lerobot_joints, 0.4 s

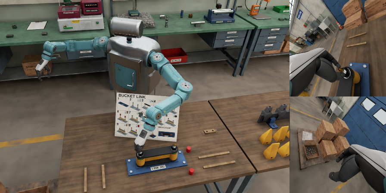R joints 63 70 -36 105 63 -82 33, 521 -423 272, 0 0 -100, 99 -14 0, 26, tips 15 19 124, 15 75 125, 6 44 74. L joints 72 66 -64 83 69 -56 18, 583 449 159, -1 0 -100, -100 -1 1, 7, tips 16 -31 124, 15 -64 126, 7 -42 70. Torso joints 308. Base. Camera 1197 863 1118, -66 -42 -62, -55 83 2
{"right_j1.pos": 63.0, "right_j2.pos": 70.3, "right_j3.pos": -36.2, "right_j4.pos": 104.7, "right_j5.pos": 63.3, "right_j6.pos": -82.4, "right_j7.pos": 33.3, "right_grip.pos": 27, "right_thumb_x.pos": 14.6, "right_thumb_y.pos": 18.6, "right_thumb_z.pos": 124.1, "right_index_x.pos": 14.9, "right_index_y.pos": 75.0, "right_index_z.pos": 125.4, "right_middle_x.pos": 6.5, "right_middle_y.pos": 43.6, "right_middle_z.pos": 74.2, "left_j1.pos": 71.8, "left_j2.pos": 65.7, "left_j3.pos": -64.2, "left_j4.pos": 82.5, "left_j5.pos": 69.0, "left_j6.pos": -55.7, "left_j7.pos": 17.9, "left_grip.pos": 8, "left_thumb_x.pos": 15.6, "left_thumb_y.pos": -30.5, "left_thumb_z.pos": 124.3, "left_index_x.pos": 15.4, "left_index_y.pos": -63.5, "left_index_z.pos": 125.6, "left_middle_x.pos": 6.7, "left_middle_y.pos": -42.4, "left_middle_z.pos": 70.0, "t1.pos": 308.5, "forward.pos": 0.0, "left.pos": 0.0, "turn_left.pos": 0.0}

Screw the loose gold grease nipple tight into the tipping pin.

{"right_j1.pos": 63.1, "right_j2.pos": 70.3, "right_j3.pos": -36.2, "right_j4.pos": 104.6, "right_j5.pos": 63.3, "right_j6.pos": -82.4, "right_j7.pos": 33.2, "right_grip.pos": 27, "right_thumb_x.pos": 14.6, "right_thumb_y.pos": 19.0, "right_thumb_z.pos": 124.2, "right_index_x.pos": 14.8, "right_index_y.pos": 74.9, "right_index_z.pos": 125.4, "right_middle_x.pos": 6.5, "right_middle_y.pos": 43.7, "right_middle_z.pos": 74.4, "left_j1.pos": 73.7, "left_j2.pos": 57.3, "left_j3.pos": -65.7, "left_j4.pos": 86.3, "left_j5.pos": 41.9, "left_j6.pos": -82.2, "left_j7.pos": 73.8, "left_grip.pos": 8, "left_thumb_x.pos": 15.3, "left_thumb_y.pos": -30.3, "left_thumb_z.pos": 124.3, "left_index_x.pos": 15.4, "left_index_y.pos": -63.1, "left_index_z.pos": 125.7, "left_middle_x.pos": 6.7, "left_middle_y.pos": -42.1, "left_middle_z.pos": 72.6, "t1.pos": 308.1, "forward.pos": 0.0, "left.pos": 0.1, "turn_left.pos": 0.0}
